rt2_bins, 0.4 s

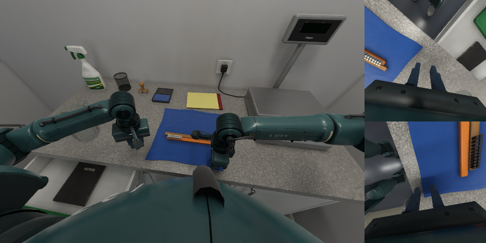R 341 -78 195, 1 1 -100, 100 -2 1, 26. L 357 225 229, 4 9 -100, -42 90 6, 26. Base. Head 8 48. Camera 107 11 670, 66 9 -74, 14 -99 0

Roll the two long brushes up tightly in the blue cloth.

0 128 128 128 128 128 128 195 128 115 122 133 132 45 195 128 128 128 128 128
